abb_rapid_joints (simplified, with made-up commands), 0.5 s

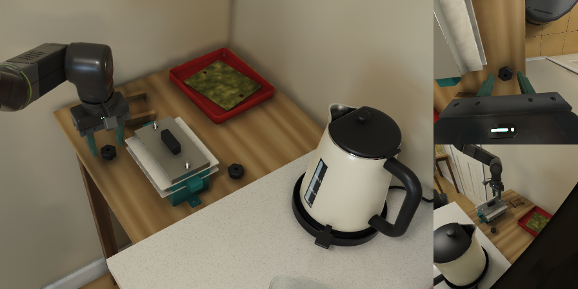R joints 22 40 75 0 65 -38, 542 -266 41, 0 1 -100, -27 96 0, 51. Torso joints 374. Camera -223 -273 838, 65 -21 -73, -28 -96 3
MoveAbsJ [22.2,40.5,74.7,0.3,64.8,-37.9], v10, fine, tool0;
g_MoveTo 50.7;
Set_torso [374.4];

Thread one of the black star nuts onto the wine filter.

MoveAbsJ [22.3,42.2,75.8,0.4,62.0,-37.9], v50, fine, tool0;
g_MoveTo 25.7;
